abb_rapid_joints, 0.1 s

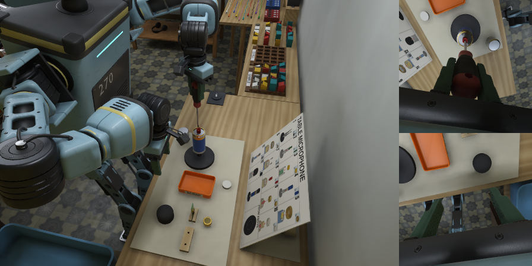R joints 118 53 -114 131 -89 76 -105, 335 -220 252, 0 -1 -100, 3 -100 1, 74. L joints 119 16 -97 103 -74 84 -38, 389 10 348, 1 0 -100, -84 55 -1, 31. Torso joints 501. Base. Camera 582 -687 889, -18 68 -71, 97 24 -2
T_ROB_R: MoveAbsJ [118.4,52.5,-114.1,131.3,-89.3,76.0,-105.0], vmax, fine, tool0;
T_ROB_R: g_MoveTo 74.3;
T_ROB_L: MoveAbsJ [119.4,15.7,-97.5,102.8,-74.2,83.7,-38.2], vmax, fine, tool0;
T_ROB_L: g_MoveTo 31.4;
Set_torso [501.2];
Set_base [0.0,0.0,0.0];

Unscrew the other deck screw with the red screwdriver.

T_ROB_R: MoveAbsJ [118.2,52.5,-114.2,131.2,-89.4,75.9,-105.0], vmax, fine, tool0;
T_ROB_L: MoveAbsJ [117.2,15.0,-95.5,102.3,-76.2,85.1,-62.2], vmax, fine, tool0;
T_ROB_L: g_MoveTo 0.0;
Set_base [-0.1,-0.2,0.0];
